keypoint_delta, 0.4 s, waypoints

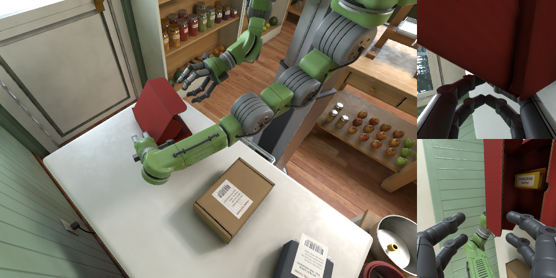R -44 505 567, -79 41 -46, 35 91 21, 60, tips 19 -38 147, 18 38 147, -18 38 147, -18 -38 147. L -214 673 462, -41 57 71, 29 82 -50, 0, tips 18 5 147, 18 -6 147, -18 -8 146, -18 4 146. Base. Camera 1623, 4 81 59, 100 -5 0

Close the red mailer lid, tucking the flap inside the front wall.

R494492499501507498510512503t500500500i500500500m500500500r500500500 L500500500t500497498i500504498m500504498r500496498 B500500500
